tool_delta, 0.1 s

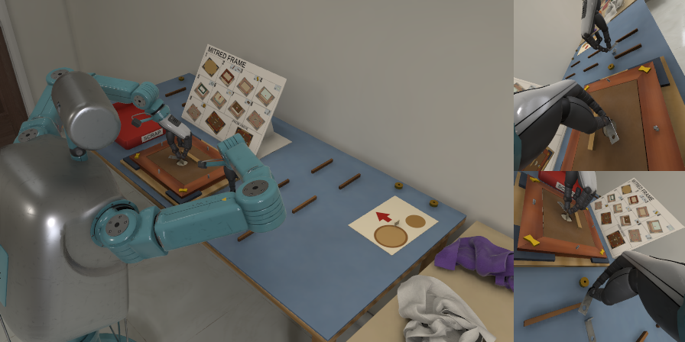R -68 901 1187, 0 100 0, 6 0 100, 0, tips 16 39 124, 16 54 124, 6 44 66. L -245 904 1353, 0 100 0, -98 0 21, 0, tips 15 -41 124, 16 -55 125, 6 -44 67. Base. Camera 973, 0 58 81, 100 0 0

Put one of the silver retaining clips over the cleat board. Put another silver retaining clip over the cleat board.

R538537502500500471500t500503499i500499500m500500500 L463538501500500534501t501497500i501502499m500500500 B500500500
